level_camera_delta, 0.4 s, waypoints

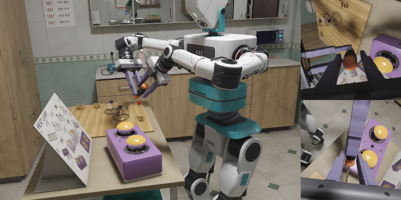R -72 368 1288, 28 82 -50, -75 -14 -65, 31. L -50 351 1267, -53 70 48, 39 70 -60, 51. Base. Camera 625, -1 30 95, 100 4 0

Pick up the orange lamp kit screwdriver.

R500500500500500500469 L500499500500500500450 B500500500
